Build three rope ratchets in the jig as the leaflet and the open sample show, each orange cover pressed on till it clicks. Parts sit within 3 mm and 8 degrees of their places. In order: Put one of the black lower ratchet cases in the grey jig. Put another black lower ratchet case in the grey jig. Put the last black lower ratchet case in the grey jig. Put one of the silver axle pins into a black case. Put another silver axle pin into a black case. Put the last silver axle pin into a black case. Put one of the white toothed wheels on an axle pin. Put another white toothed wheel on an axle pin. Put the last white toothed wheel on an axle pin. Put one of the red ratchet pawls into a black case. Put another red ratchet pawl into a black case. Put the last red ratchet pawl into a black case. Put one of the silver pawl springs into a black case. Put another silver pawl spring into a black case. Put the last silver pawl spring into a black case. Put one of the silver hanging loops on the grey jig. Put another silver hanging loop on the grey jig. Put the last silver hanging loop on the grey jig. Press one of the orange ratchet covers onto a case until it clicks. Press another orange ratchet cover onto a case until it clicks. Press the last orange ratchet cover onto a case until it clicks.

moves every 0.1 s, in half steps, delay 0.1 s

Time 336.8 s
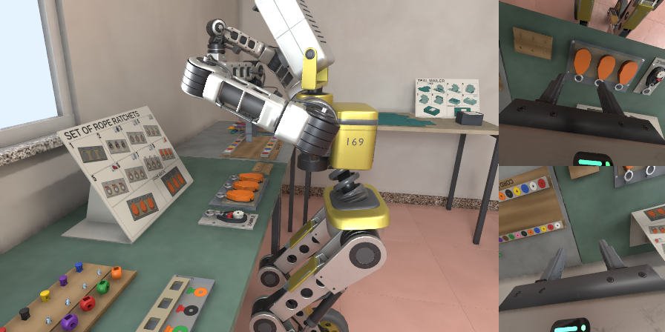C519 R469533584500600500478500402062e530508609 L501568523500600500479500402062e470515458

hold
hold
hold
hold
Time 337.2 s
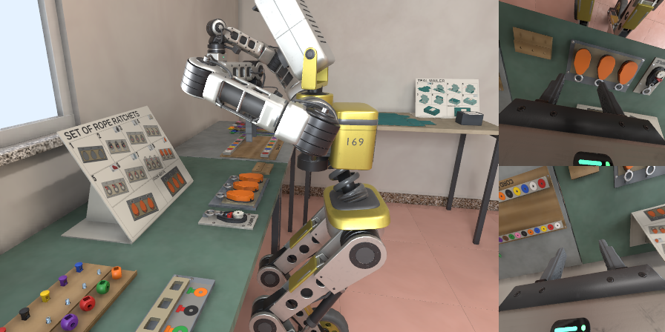C519 R469533584500600500478500402062e530508609 L501568523500600500479500402062e470515458

hold
hold
hold
hold
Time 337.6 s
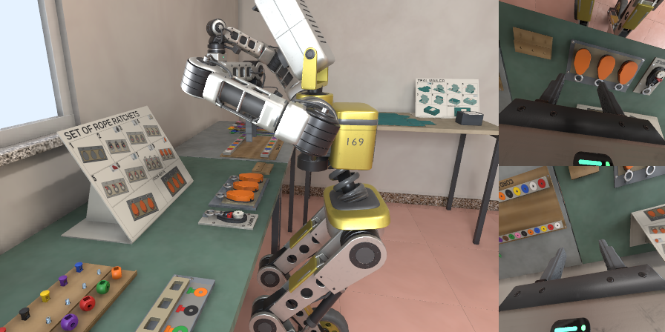C519 R469533584500600500478500402062e530508609 L501568523500600500479500402062e470515458

hold
hold
hold
hold
